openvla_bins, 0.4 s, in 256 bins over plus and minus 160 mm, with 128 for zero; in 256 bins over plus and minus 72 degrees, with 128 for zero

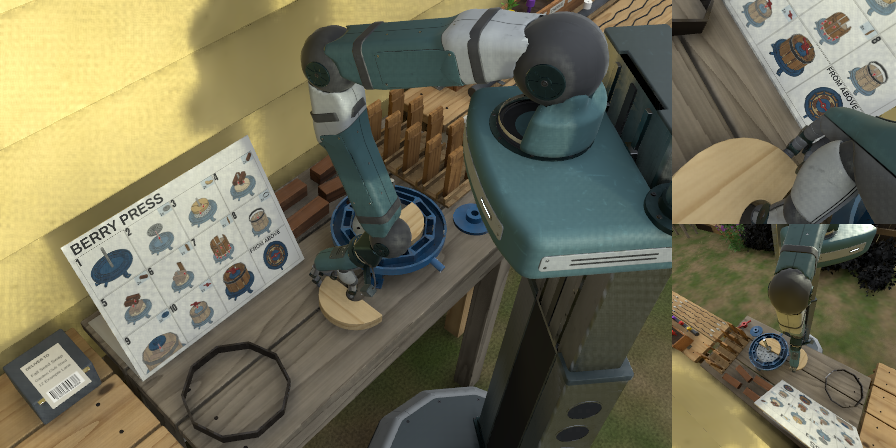R -4 131 1442, 4 63 77, -91 -30 29, 36, tips 15 11 125, 15 81 126, 6 44 74. Base. Camera 1153, -1 -68 -73

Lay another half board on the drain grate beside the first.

128 126 125 128 128 128 51 129 136 127 129 124 127 128 128 125 128 128 128
